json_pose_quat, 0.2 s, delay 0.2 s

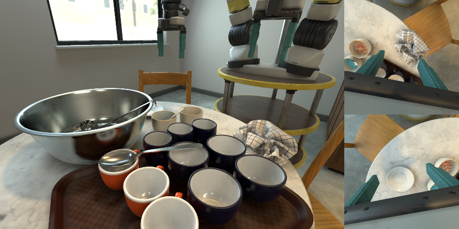R 516 -304 255, 0 0 -100, 0 100 0, 110. L 528 88 278, 4 -3 -100, 3 100 -3, 78. Camera 1130 233 324, -69 -60 -40, -65 76 1
{"right": {"position": [0.516, -0.304, 0.255], "rotation": [0.000, 0.000, -1.000, 0.000], "gripper": 0.110}, "left": {"position": [0.528, 0.088, 0.278], "rotation": [0.022, 0.014, 1.000, -0.014], "gripper": 0.078}}

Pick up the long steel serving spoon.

{"left": {"position": [0.610, 0.065, 0.252], "rotation": [0.103, 0.054, 0.991, -0.064], "gripper": 0.016}}
